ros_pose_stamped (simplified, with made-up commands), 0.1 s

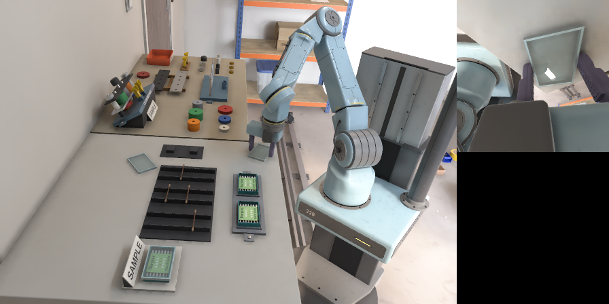R 228 -204 14, 0 0 -100, 26 -97 0, 56. Camera 1060 328 639, -64 -54 -54, -67 74 5
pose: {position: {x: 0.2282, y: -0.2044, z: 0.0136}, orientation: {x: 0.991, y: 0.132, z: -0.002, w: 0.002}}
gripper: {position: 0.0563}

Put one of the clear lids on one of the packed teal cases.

pose: {position: {x: 0.2283, y: -0.2045, z: 0.0165}, orientation: {x: 0.991, y: 0.134, z: -0.002, w: 0.002}}
gripper: {position: 0.0533}
